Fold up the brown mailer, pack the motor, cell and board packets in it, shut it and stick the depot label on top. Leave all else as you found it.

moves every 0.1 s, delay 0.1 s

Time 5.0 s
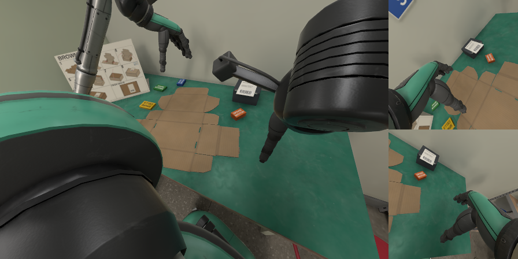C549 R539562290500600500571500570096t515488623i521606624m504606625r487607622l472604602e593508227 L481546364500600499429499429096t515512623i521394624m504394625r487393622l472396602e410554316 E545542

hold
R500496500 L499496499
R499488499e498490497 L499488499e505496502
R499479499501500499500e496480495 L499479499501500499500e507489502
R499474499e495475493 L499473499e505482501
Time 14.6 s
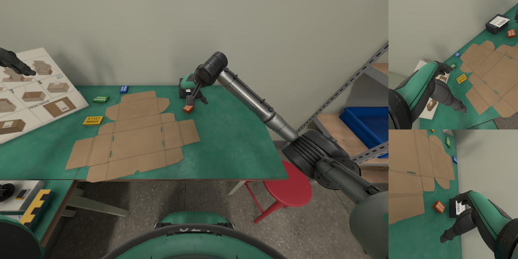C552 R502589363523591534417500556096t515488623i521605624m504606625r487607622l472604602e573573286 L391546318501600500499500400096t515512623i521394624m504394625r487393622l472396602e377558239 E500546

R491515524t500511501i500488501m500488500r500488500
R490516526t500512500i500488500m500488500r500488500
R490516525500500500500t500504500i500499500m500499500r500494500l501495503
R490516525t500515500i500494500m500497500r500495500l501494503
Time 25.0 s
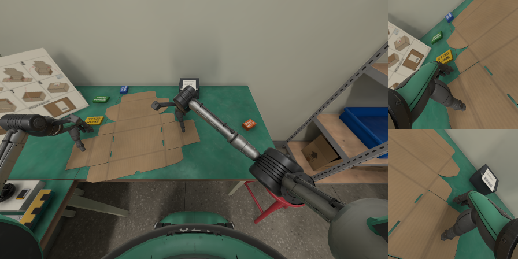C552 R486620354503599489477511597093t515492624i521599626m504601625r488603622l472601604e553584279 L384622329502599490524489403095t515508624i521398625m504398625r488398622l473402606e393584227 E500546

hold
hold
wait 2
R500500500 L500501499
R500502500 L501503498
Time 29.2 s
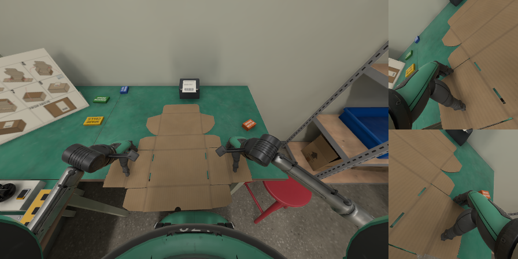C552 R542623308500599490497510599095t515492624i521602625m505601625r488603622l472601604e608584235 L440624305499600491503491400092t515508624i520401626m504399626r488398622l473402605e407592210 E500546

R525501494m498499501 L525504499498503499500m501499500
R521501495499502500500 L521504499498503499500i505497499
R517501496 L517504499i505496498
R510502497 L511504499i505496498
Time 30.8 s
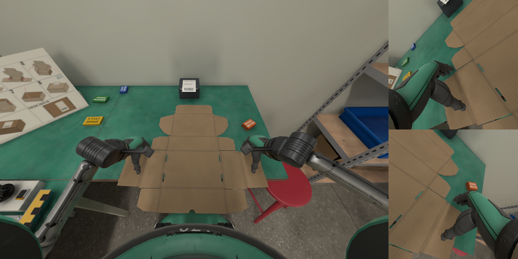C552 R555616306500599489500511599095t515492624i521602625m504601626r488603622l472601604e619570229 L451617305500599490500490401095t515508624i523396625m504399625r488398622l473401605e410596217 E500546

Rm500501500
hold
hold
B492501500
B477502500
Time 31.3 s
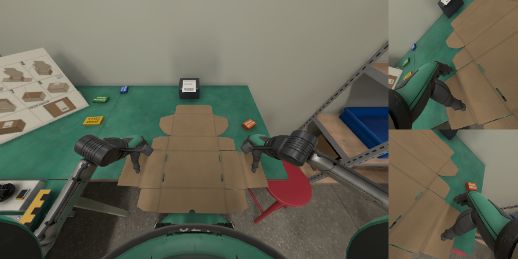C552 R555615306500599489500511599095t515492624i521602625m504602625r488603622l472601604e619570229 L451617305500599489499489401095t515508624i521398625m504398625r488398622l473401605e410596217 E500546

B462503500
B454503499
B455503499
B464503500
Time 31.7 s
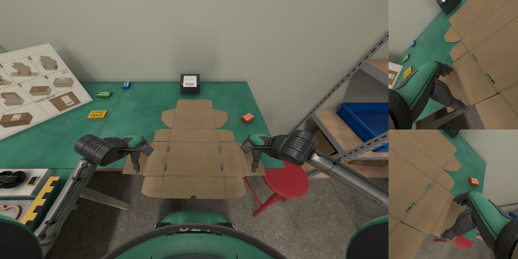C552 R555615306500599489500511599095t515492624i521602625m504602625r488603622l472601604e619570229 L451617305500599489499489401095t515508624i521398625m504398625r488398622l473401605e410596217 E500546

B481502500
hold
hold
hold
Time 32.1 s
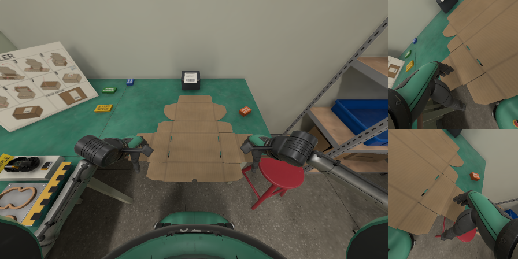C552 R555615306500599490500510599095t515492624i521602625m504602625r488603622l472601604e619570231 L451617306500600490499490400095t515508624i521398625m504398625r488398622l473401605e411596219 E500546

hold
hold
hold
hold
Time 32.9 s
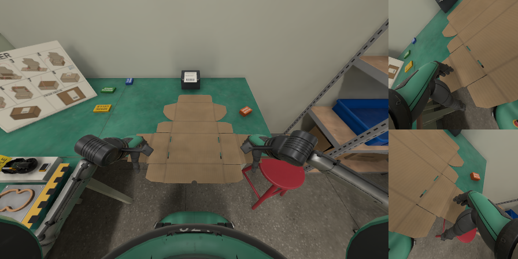C552 R555616306500599489500511599095t515492624i521602625m504602625r488603622l472601604e619570229 L451617305500599489499489401095t515508624i521398625m504398625r488398622l473401605e410596217 E500546

R500494512 L500490519
R500492517 L499485529499499498500
R500491518 L498483532498498496500
R500491517501498501500 L494481532496496490500
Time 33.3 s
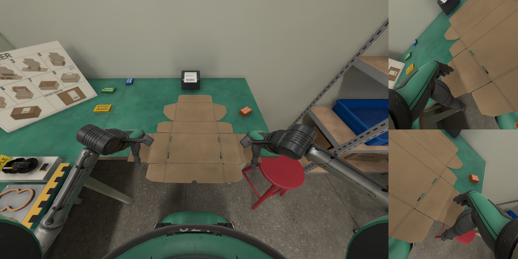C552 R555613310500599489501511599095t515492624i521602625m504602625r488603622l472601604e618572233 L451613312501599489500489401095t515508624i521398625m504398625r488398622l473401605e412598227 E500546

R499491515502495501500 L489479531493493482500
R497493509503491502500 L487478530491491476500
R496496503505488503500 L486478529491490475500
R497499498506486504500 L486480528491490475500e503492532
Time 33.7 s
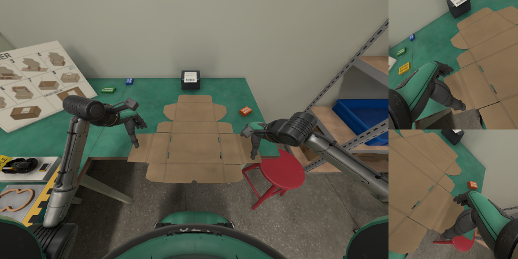C552 R554610316499600491493509599095t515492624i521602625m504602625r488603622l472601604e617573236 L448604326526594480505478403095t515508624i521398625m504398625r488398622l473401605e417599243 E500546

R497500496506484505500 L487480528491491475500e488485527
R496501495505484505500 L486480528491490475500e479481523
R496501494505485504500 L486480528490490475500e485483522
R496501494506485504500 L487484527490490475500e499488522
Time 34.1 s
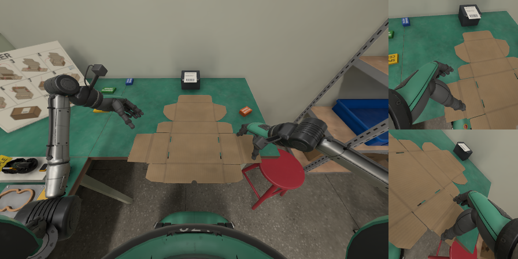C552 R552610315494600498470500595095t515492624i521602625m504602625r488603622l472601604e622565231 L444595338562574473507462408095t515508624i521398625m504398625r488398622l473401605e414593255 E500546

R496501494506485504500 L490486526491490475500
R497501494505485504500 L494492523491490475500
R497501494505484505500 L496498520490490475500
R496501494506484505500 L498504518490490475500
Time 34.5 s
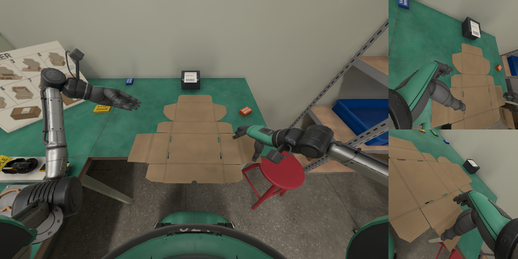C552 R550611313488599505449490586095t515492624i521602625m504602625r488603622l472601604e626555228 L441588349588541475501446416095t515508624i521398625m504398625r488398622l473401605e416589265 E500546

R495502494506485504500 L501508517490490475500
R495502495505485504500 L503511516490490475500
R496501495505484504500 L505513515491490475500
R497501495506485504500 L506514513491490475500
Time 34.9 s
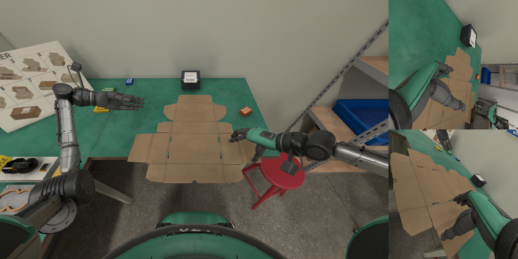C552 R548611310480598509432480570095t515492624i521602625m504602625r488603622l472601604e629544230 L442590357599502485490435425095t515508624i521398625m504398625r488398622l473401605e422589268 E500546

R497502494506485505500 L507515513490491475500e512506499
R496502494505484505500 L508515513490491475500e508505497
R495500495505484504500 L508515512490490476500e507505495
R496499496505488503500 L506511509492493482500e506504496
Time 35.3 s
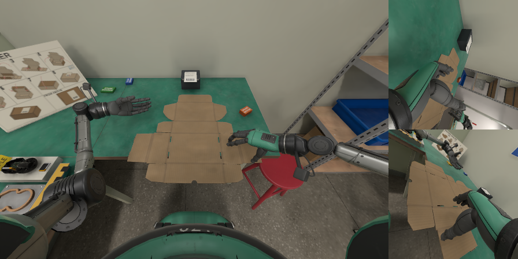C552 R546612308472595511419470551095t515492624i521602625m504602625r488603622l472601604e628547229 L444594364593464501474431433095t515508624i521398625m504398625r488398622l473401605e427591268 E500546

L502506504496497492500e503502498
hold
hold
hold
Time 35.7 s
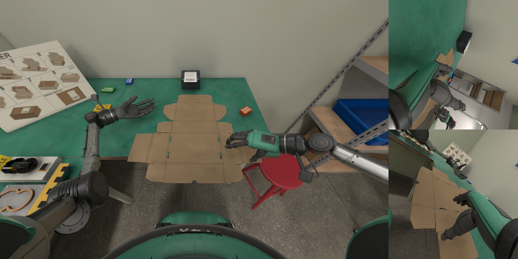C552 R545612307468594512415466541095t515492624i521602625m504602625r488603622l472601604e626553226 L446597366586450510467431436095t515508624i521398625m504398625r488398622l473401605e429592268 E500546

Rt507504501i501503499m500501500
Rt535524500i502514494m500509499r499504499l500501499
Rt556553487i504530483m500525495r498515495l498505497
Rt550577467i505537474m500537487r497528488l493512492
Rt513584454i504528477m501538479r496533481l490518486
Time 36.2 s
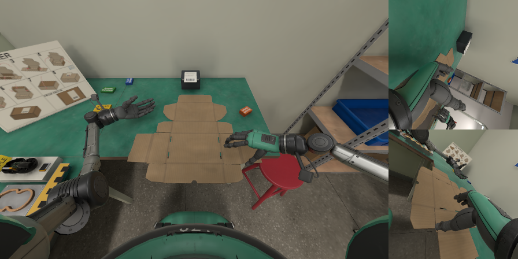C552 R545612307468594512415466541084t551515624i523614620m504614624r487608620l472601604e626553226 L446597366586450510467431436095t515508624i521398625m504398625r488398622l473401605e429592267 E500546

Rt486561463m501521486r497526481l491517485
Rm500510491
Rt487510495m500505495r499505494
Rt493504499 Lt502500500i500498499m500498500r500498500
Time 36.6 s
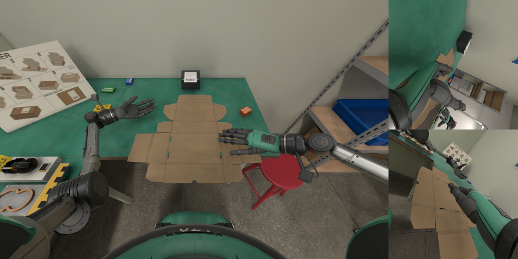C552 R545612307468594512415466541030t563599577i526640602m505649606r483643599l462619590e626553227 L446597366586450510467431436095t515508624i521398625m504398625r488398622l473401605e429592268 E500546

Rl499502497 Lt516487500i500496499m500495500r500496500l499494497
Rl499502497 Lt516476502m500496500r500496500
Rt499501499 Lt513474502i500499500
Lt509478500i499500500
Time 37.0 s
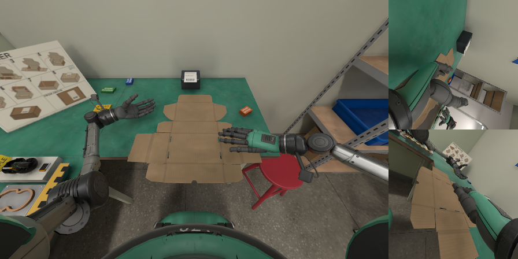C552 R545612307468594512415466541028t556603576i526640601m504653602r483645597l461621588e626553227 L446597366586450510467431436087t528496625i521394624m504394625r487394622l472397603e429592268 E500546

Rt501500499 Lt508478498
Rt500500499 Lt507482497
Lt506489497
Lt505495498i501500500
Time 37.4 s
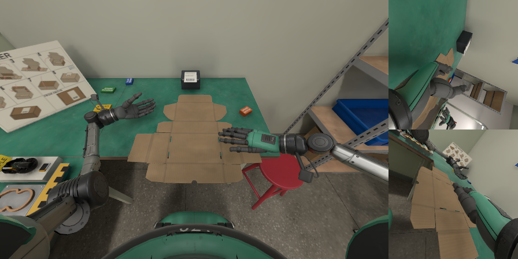C552 R545612307468594512415466541028t556604575i526640601m504653602r482645597l461621588e626553226 L446597366586450510467431436059t538468625i521394624m504394625r487393622l472395602e429592267 E500546

Lt504498499
Lt504499499
Lt504499499
Lt504500499
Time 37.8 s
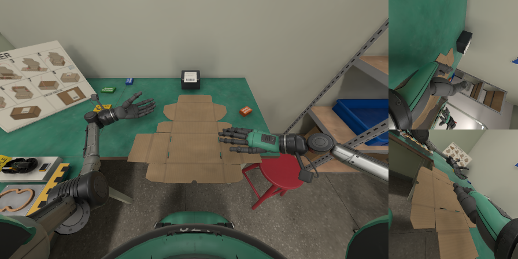C552 R545612307468594512415466541028t556604574i526640601m504653602r482645597l461621588e626553227 L446597366586450510467431436053t544463622i521396625m504394625r487393622l472395602e429592267 E500546

Lt504500499
R499510501500499501500 L500501500t504500499
R496526503501498503500 L500502500t504500498
R494537505502498504500 L500503500t504500498
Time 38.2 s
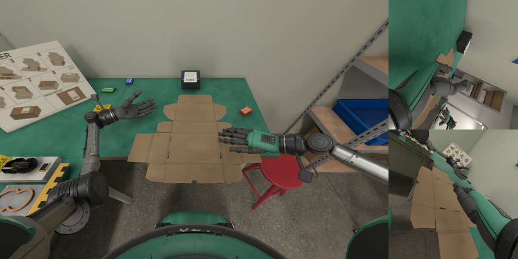C552 R545613307467594512415466540028t556604574i526640601m504653602r482645597l461621588e626556226 L446597366586450510467431436053t550463621i521396625m504394625r487393622l472395602e429592268 E500546

R493539506501497504500 L500503500t504499498
R493538505501497503500 L500504500t504499499
R493537505502498503500 L499504500t504499499
R495531503 L499504499t504499499
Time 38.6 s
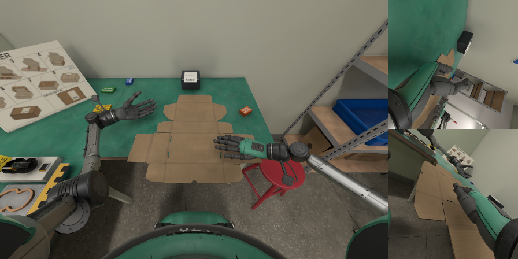C552 R542630310462592512416460536028t556604574i526640601m504653602r482645597l460621588e617573226 L446598366586450510467431436052t555462619i521396625m504394625r487393622l472395602e429592268 E500546

R498522501501500501500 L500503499t504500498
R500512501504500500500 L500503500t504500498
R500505503510500500500e496504494 Lt504500498
R501502504514500499500 L500500500t504499498
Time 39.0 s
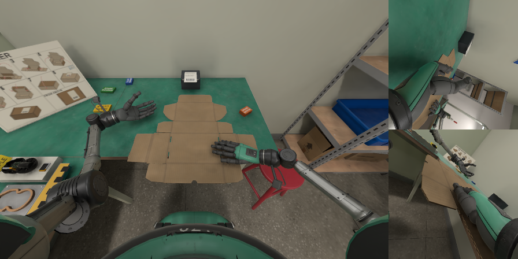C552 R541640311459590515416457534028t556604574i526641601m504653602r482645597l460621588e611581225 L446600366586450510467431436051t560461617i521396625m504394625r487393622l472395602e428592268 E500546

R501501504515500499500i501503496 Lt504499498
R500500504515500499500 Lt505499497
R500500505515500500500i501504495 Lt509498494
R500501505515501500500i500503496 Lt512497492
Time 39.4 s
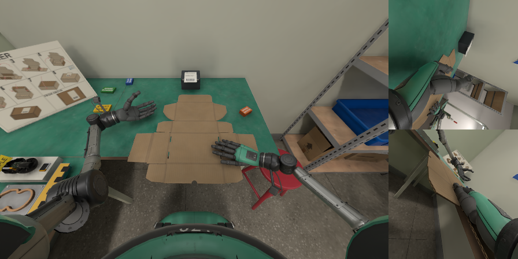C552 R541640314460585533416451524028t555604574i527641600m504653602r482645597l460621588e608584221 L446600366586450510467431436050t565460614i521396625m504394625r487393622l471395602e428591268 E500546

R500501504515501499500 Lt513496490
R500500504515500499500 Lt513495490
R500499505515500500500 Lt512495489
R500500504511500500500t501500501 Lt511494488
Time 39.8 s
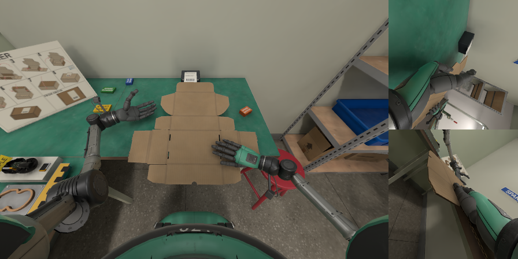C552 R541639316460576551416448513028t555604574i526641600m504653602r482645597l460621588e602589215 L446600366586450510467431436046t581456603i521396625m504394625r487393622l471395602e428591268 E500546

Lt510495488
Lt509495488
Ri500500499 Lt507495489
Lt505496491l501500500
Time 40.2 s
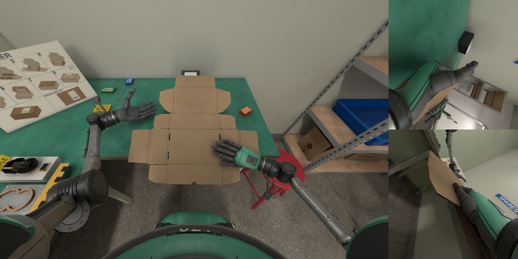C552 R541639318460571558416446507028t556604574i526641600m504653602r482645597l460621588e598591213 L446600366586450510467431436039t595449588i521396625m504394625r487393622l471395602e428591268 E500546

Ri501502498 L507500500t503496492
Ri501503497 L518499500t502497494
Ri501503496 L525499500t502498495e509509490
Ri500503496 L527499500t501498496e504508488
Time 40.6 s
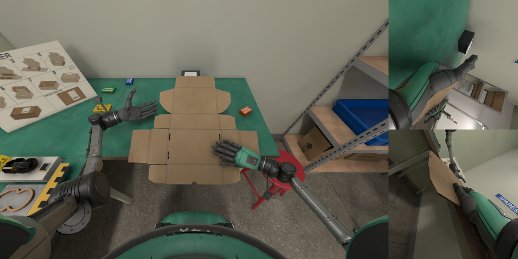C552 R541639317460571558416446507029t556604574i527642599m504653602r482645597l460621587e598591213 L449600366586450510467431436034t600444577i521396625m504394625r487393622l471396602e431593267 E500546

Ri500502497 L524499499t501498497e502507488
Ri500503496 L520496498e500505490
Ri500502497l500502497 L517496498e498504490
Ri500503496 L515495498t500499499e496503491
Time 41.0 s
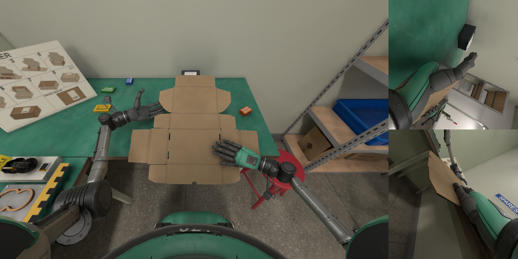C552 R541639317460571558416446507029t556604574i526642599m504653602r482645597l460621587e598591213 L460599366586450510467431436032t602442573i521396625m504394625r487393622l471396602e432596263 E500546

R500501500496500500500t500499501i500502498 L511496499e496502494
R500502498490501500500i501503496
R500502497486500500500t499500501i501502497 L501500500t501501499
R500501496484500500500e519486514 Lt501501500i500498499
